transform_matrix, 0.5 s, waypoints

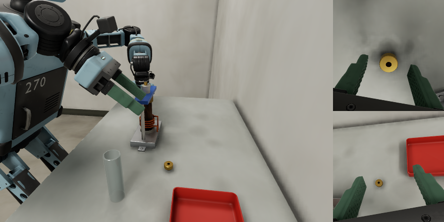R 527 -259 1100, 73 14 -67, 18 -98 0, 70. L 424 199 884, 0 1 -100, 82 -58 -1, 59. Base. Camera 628 -630 1251, -10 90 -42, 99 11 1
right matrix: 0.659 0.180 0.730 0.527 0.117 -0.984 0.137 -0.259 0.743 -0.004 -0.669 1.100; gripper: 0.070
left matrix: 0.576 0.817 0.001 0.424 0.817 -0.576 0.012 0.199 0.010 -0.006 -1.000 0.884; gripper: 0.059
base: 0.000 0.000 0.000

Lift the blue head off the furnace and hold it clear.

right matrix: 0.659 0.180 0.730 0.527 0.117 -0.984 0.136 -0.260 0.743 -0.004 -0.669 1.100
left matrix: 0.826 0.455 0.332 0.402 0.493 -0.869 -0.036 0.125 0.272 0.194 -0.942 1.030
